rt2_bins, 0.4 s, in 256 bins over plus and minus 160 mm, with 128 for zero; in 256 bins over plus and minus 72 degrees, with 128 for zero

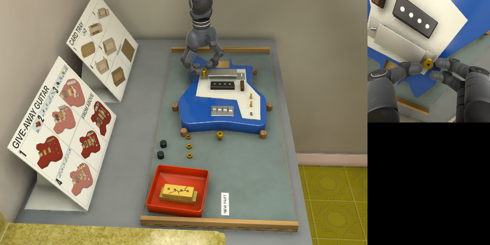R 887 -380 81, -1 0 -100, 71 70 -1, 20, tips 0 -24 159, 15 23 161, -15 14 159. Base. Camera 490 762 911, 29 -68 -67, -93 -35 -5

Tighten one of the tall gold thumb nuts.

0 129 132 128 129 128 204 219 128 130 128 128 128 127 128 129 128 128 128 128
